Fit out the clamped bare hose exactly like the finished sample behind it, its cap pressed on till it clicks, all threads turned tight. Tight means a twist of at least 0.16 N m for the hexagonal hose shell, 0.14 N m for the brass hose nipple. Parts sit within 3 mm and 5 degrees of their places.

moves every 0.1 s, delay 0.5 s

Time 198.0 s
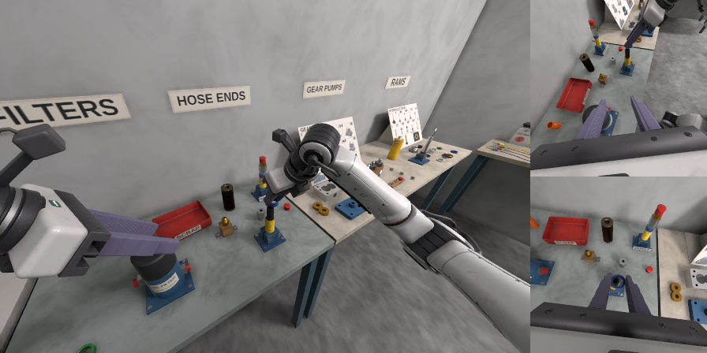C532 R506586356472585546585500552031e583573306 L454567305533579551584500445057e374551240

hold
hold
hold
hold
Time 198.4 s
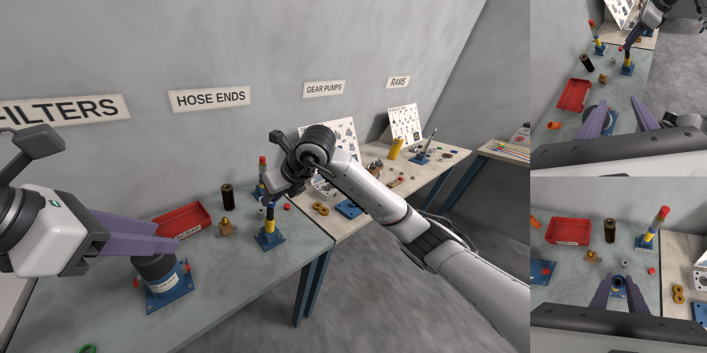C532 R504586355472585545585500553031e582573306 L454566305533579551584500445057e374551240

R499504501
R499507501
R499508500
R500507500
R500507500
R500509500
R500514500
R500523500
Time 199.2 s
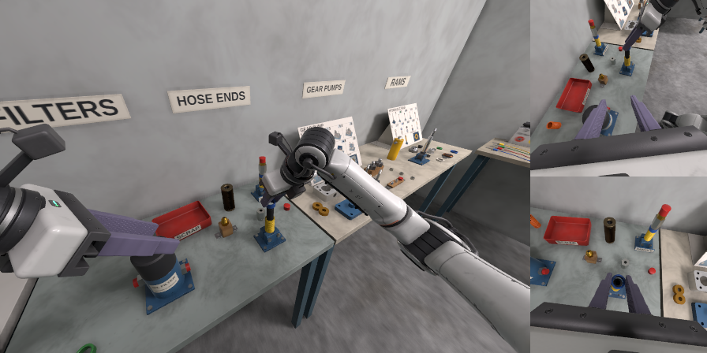C532 R504588356472585545585500553031e582573306 L454567305533579551584500445057e374551240

R500521500
R500516500
R500512500
R500509500
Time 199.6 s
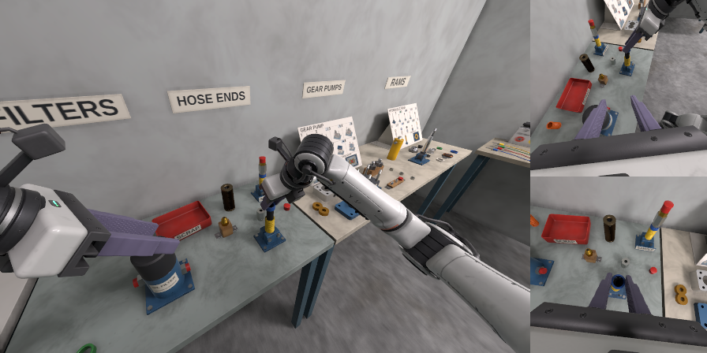C532 R504591356472584546585500553031e583575305 L454566305533579551584500445057e374551240

R500505500
hold
hold
R500502500500500500525
